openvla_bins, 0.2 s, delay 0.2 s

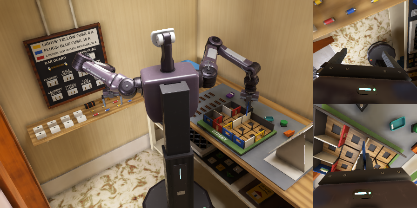R 608 23 1744, 8 83 56, 91 17 -38, 5. L -312 -1 1908, 8 83 56, 99 -15 8, 110. Base. Camera 1189, -8 -83 -56

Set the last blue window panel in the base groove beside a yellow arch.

144 139 109 127 147 140 1 128 128 128 128 128 128 255 128 128 128
